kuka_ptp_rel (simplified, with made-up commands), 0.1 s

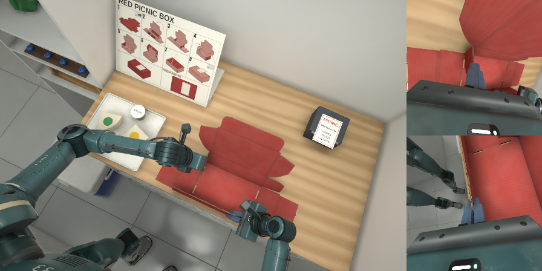R joints 48 28 -50 72 88 -90 -81, 478 -111 40, -27 55 -79, 92 38 -5, 3. L joints 50 29 -57 102 44 -82 80, 526 81 100, 41 -22 -89, 31 -88 36, 0. Torso joints 488. Base. Camera 376 -84 967, 23 25 -94, 73 -68 0

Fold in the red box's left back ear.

R: PTP_REL {A1 -0.02, A2 0.02, A3 0.00, A4 0.07, A5 -0.01, A6 0.01, A7 0.04}
R: GRIP(0.0)
L: PTP_REL {A1 -0.84, A2 0.21, A3 -0.31, A4 0.72, A5 -0.72, A6 0.34, A7 0.54}
